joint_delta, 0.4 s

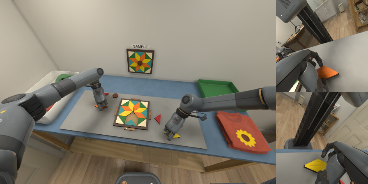R joints 83 73 -126 104 -39 50 55, 359 -199 33, -1 0 -100, -65 76 0, 25, tips 17 18 108, 27 75 109, 6 44 75, -13 40 66. L joints 59 48 -65 67 109 -98 -122, 545 251 46, 0 0 -100, 87 50 0, 19, tips 17 -21 108, 26 -70 109, 6 -44 67, -13 -40 60. Torso joints 676. Base. Camera 130 -1 631, 68 0 -73, -1 -100 0

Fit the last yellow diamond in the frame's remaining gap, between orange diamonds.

R501501500500500501500501t500501500i500500500m500500500r500500499 L434587523764519758902485t500494498i499507498m500499496r500499498 B500500500
